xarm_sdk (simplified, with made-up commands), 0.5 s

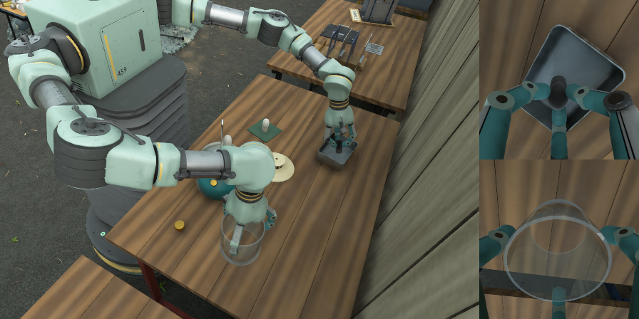R 582 -205 124, 0 0 -100, 93 -37 0, 104, tips 0 -61 147, 51 29 147, -52 29 147. L 707 297 71, 29 3 -96, -57 -79 -20, 21, tips 0 17 146, 17 -10 146, -16 -9 147. Base. Camera 707 -573 790, -26 63 -73, 88 46 7
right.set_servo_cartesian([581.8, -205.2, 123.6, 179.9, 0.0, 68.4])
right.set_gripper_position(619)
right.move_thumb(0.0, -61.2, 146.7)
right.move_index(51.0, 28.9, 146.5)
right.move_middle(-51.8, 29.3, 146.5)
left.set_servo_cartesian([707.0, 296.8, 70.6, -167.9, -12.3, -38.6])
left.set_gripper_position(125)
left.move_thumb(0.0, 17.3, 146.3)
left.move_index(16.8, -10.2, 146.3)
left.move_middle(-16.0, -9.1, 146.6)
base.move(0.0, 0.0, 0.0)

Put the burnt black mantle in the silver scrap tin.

right.set_servo_cartesian([581.6, -205.1, 124.5, 179.9, 0.0, 68.4])
right.set_gripper_position(531)
right.move_thumb(0.0, -50.4, 146.9)
right.move_index(33.2, 20.5, 145.5)
right.move_middle(-34.6, 21.9, 146.4)
left.set_servo_cartesian([706.8, 297.3, 51.3, -167.8, -12.4, -38.6])
left.set_gripper_position(36)
left.move_thumb(0.0, 13.8, 145.0)
left.move_index(11.8, -6.2, 143.3)
left.move_middle(-10.7, -6.0, 144.4)
base.move(0.1, -0.2, 0.0)
